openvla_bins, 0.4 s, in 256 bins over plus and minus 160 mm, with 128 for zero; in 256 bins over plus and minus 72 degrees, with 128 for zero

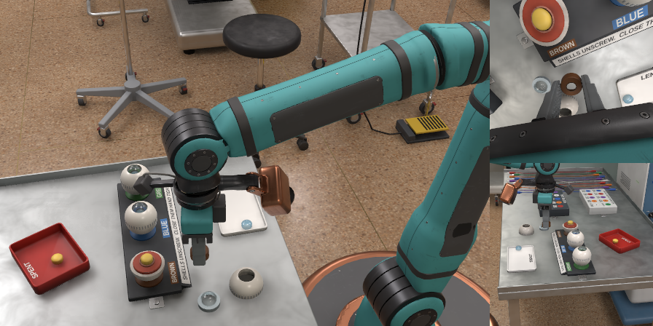R -77 146 983, -2 77 63, -6 -63 77, 31. Camera 1655, 1 -78 -63

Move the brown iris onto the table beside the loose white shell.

138 145 145 128 128 128 66
